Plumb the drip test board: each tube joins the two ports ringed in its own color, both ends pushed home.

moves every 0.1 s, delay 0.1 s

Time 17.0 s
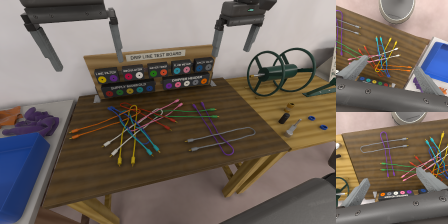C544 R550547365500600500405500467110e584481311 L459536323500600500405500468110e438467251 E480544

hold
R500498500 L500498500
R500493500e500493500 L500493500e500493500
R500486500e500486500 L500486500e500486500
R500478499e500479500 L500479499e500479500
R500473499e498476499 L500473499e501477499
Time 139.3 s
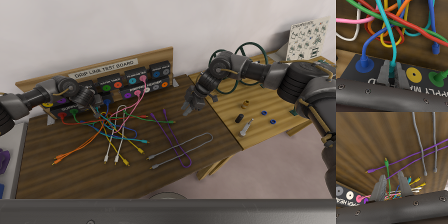C555 R519649356458591493516500401028e594570323 L398666379483589541408500462014e374582303 E500554

hold
hold
L500500500
hold
hold
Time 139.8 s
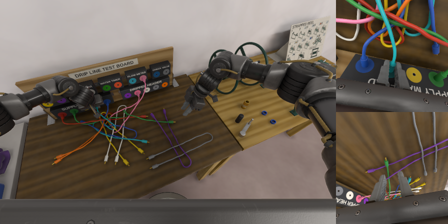C555 R519648356458591493516500401028e594570324 L398666379483589541408500462014e374582303 E500554

hold
L500500500500500500514
L500500499
L501499498
hold
L501497498500501500500
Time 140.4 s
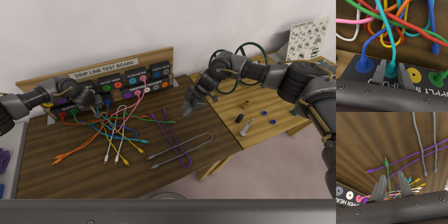C555 R519648356458591493516500401028e594570323 L398666378483589541408500462028e374582303 E500554

L503490493500502500500
L506481486500504500500
L511472478500510500500
L513468474500516500500
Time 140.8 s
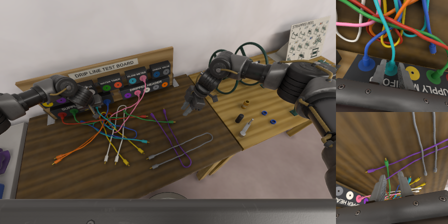C555 R519649356458591493516500401028e594570323 L399661375484589542406500465028e370579300 E500554

L514469473500521500500
L515473476500522500500
L519479480500522500500
L525483485500522499500
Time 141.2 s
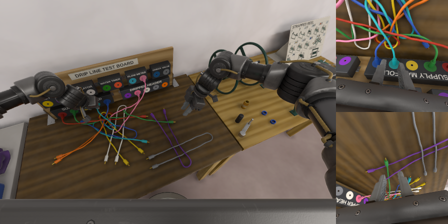C555 R519648356458591493516500401028e594570324 L404651366494589545401499488028e363575295 E500554

L531487490501522499500e497493498
L535490495501522500500
L539493498501521500500
L542495499501521499500
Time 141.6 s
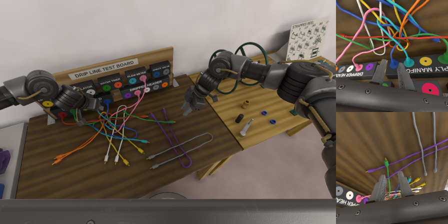C555 R519648356458591493516500401028e594570324 L415646362507589546401500517028e361572293 E500554

L543496500502521499500
L543496501502521499500
L542496501502521499500
L542496500502522499500e514500515
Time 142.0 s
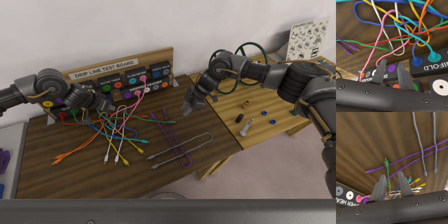C555 R519648356458591493516500401028e594570324 L433644361522588543411500546028e367574299 E500554

L543497500502522498500
L542498500502521498500
L542500500501521498500
L542502500501522499500
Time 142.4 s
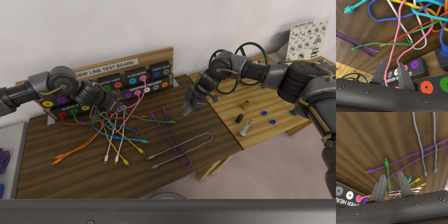C555 R519648356458591493516500401028e594570324 L449643361535586537428500569028e373575305 E500554

L542504500501522498500
L541505499501521498500
L541506499501521498500
L541506500501521498500
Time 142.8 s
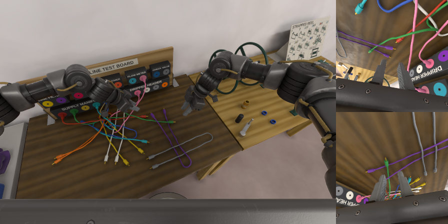C555 R519648356458591493516500401028e594570323 L465644361546585526451500587028e382578311 E500554

L541507500501521498500e531502519
L542507499501521498500e534500520
L542507499501521498500
L542510499500521498500
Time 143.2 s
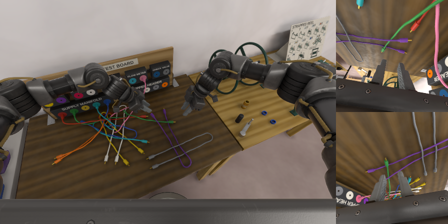C555 R519648356458591493516500401028e594570323 L481647361554583513478500597028e395578319 E500554

L541520499500519498500
L539530499500516499500
L529535499500510499500
L519533500
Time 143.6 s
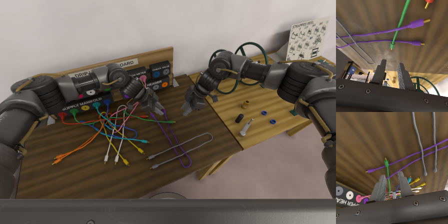C555 R519648356458591493516500401028e594569324 L496655360557582499502500600028e412582323 E500554

L509526500
L505518499
L502509500
hold
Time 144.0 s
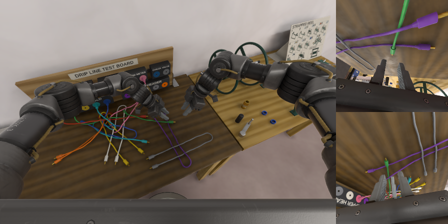C555 R519648356458591493516500401028e594569324 L500665360558582498504500600028e417587323 E500554

hold
hold
L500501500500499500494
L505510499500497500500
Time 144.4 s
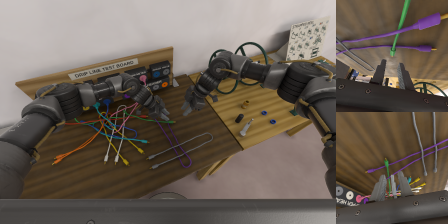C555 R519648356458591493516500401028e594570323 L500665360558582498503500600028e417587323 E500554

L510521499500494500500
L512528499500494500500
L510528500
L506523500501498501500
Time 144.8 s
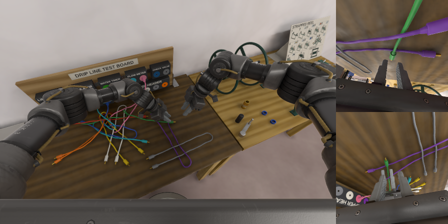C555 R519648356458591493516500401028e594570324 L504673360558582502497500600022e422593321 E500554

L503517499
L501508500
hold
L500500500
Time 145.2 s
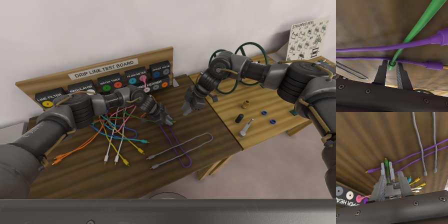C555 R519648356458591493516500401028e594569324 L505679360557582503496500600022e424595320 E500554

L500501500500500500478
hold
hold
hold
